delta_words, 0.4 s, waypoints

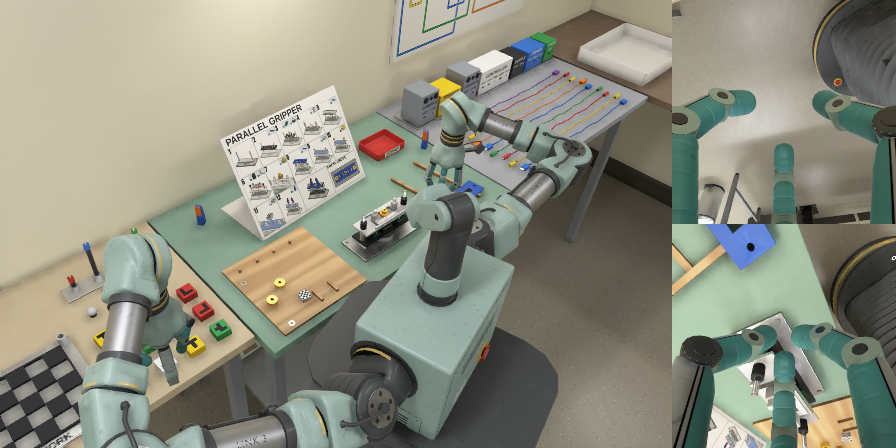R 311 984 1233, -3 100 -1, -25 -2 -97, 14, tips 0 -15 147, 13 8 147, -13 8 147. L -261 831 562, 0 100 0, 55 0 84, 50, tips 0 33 147, 29 -16 147, -29 -17 146. Base. Camera 1130, 2 67 74, 100 -3 0

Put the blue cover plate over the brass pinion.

R right 94 down 35 away 91 tipaway 2 ccw 46 tipright 1 close 1t500500500i500500500m500500500 L right 0 open 1t500500500i500500500m500500500 B500500500
